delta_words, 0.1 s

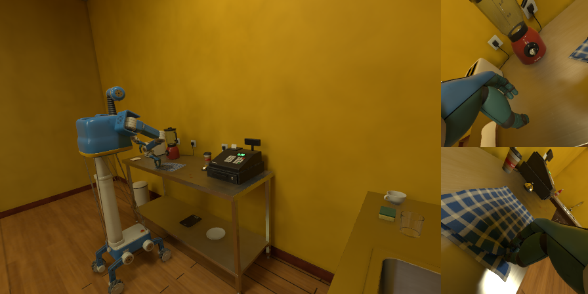R -701 647 2091, 0 100 0, 91 0 -40, 2, tips 14 34 125, 22 50 125, 4 52 126. L -916 521 2306, 0 100 0, -52 0 -85, 50, tips 15 -14 124, 21 -79 125, 4 -79 125. Base. Camera 656, -1 22 98, 100 6 0

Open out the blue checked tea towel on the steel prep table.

R right 2 up 1 near 1 tipaway 0 close 2t505532486i497481491m501490495 L right 1 open 1t500500500i500500500m500501500 B500500500
